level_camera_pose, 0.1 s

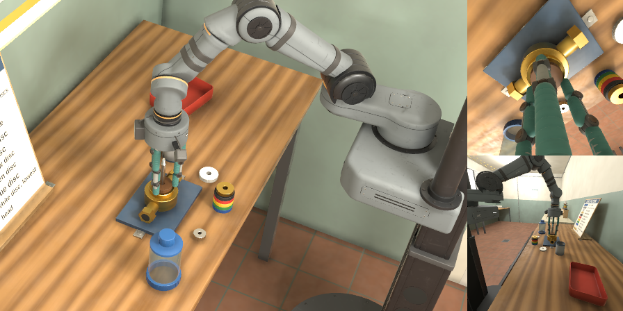R -17 1310 1344, 0 100 -1, 38 0 92, 46. Camera 1394, 8 67 74, 99 -12 0
R496828586500600499538500592046

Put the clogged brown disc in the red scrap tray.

R496826586500600500538500593042
